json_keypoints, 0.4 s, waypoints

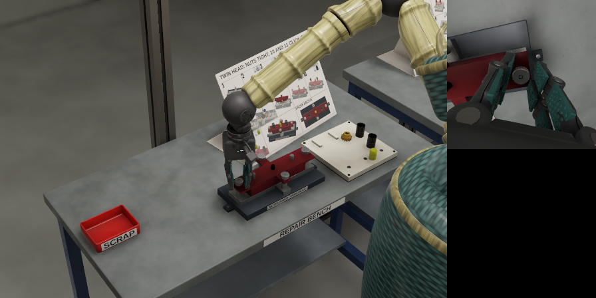R 638 28 94, 0 -1 -100, 57 82 -1, 31. Base. Camera -318 967 1211, 59 -54 -60, -68 -73 0
{"arm": {"points": [638.1, 28.6, 214.3, 623.6, 6.8, 94.5, 652.7, 48.3, 94.1]}, "base": [0.0, 0.0, 0.000]}

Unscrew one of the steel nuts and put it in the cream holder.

{"arm": {"points": [638.9, 27.7, 214.2, 633.0, 18.6, 94.2, 644.4, 35.0, 94.1]}}
